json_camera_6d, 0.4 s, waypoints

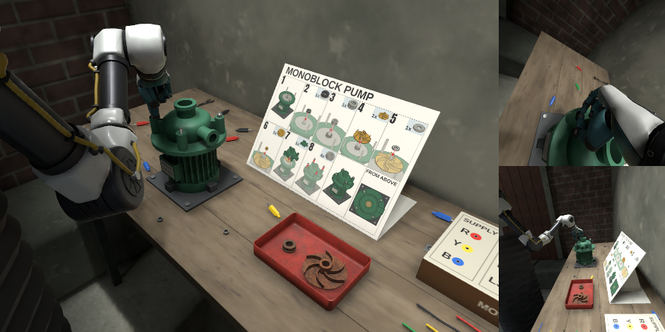R -230 -121 886, 10 82 56, -35 -50 79, 2, tips 18 34 106, 19 58 108, 6 44 71, -10 41 63, -21 39 56. Base. Camera 592, -1 -82 -57
{"arm": {"position": [-0.230, -0.121, 0.886], "rotation": [-0.930, 0.274, -0.243, -0.353, -0.496, 0.793], "gripper": 0.002, "thumb": [0.018, 0.034, 0.106], "index": [0.019, 0.058, 0.108], "middle": [0.006, 0.044, 0.071], "ring": [-0.010, 0.041, 0.063], "little": [-0.021, 0.039, 0.056]}, "base": [0.000, 0.000, 0.000]}

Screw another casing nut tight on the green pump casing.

{"arm": {"position": [-0.231, -0.120, 0.885], "rotation": [-0.992, 0.122, -0.013, -0.078, -0.552, 0.830], "gripper": 0.000, "thumb": [0.020, 0.051, 0.097], "index": [0.022, 0.040, 0.096], "middle": [0.006, 0.044, 0.066], "ring": [-0.010, 0.041, 0.059], "little": [-0.021, 0.040, 0.053]}, "base": [0.000, 0.000, 0.000]}
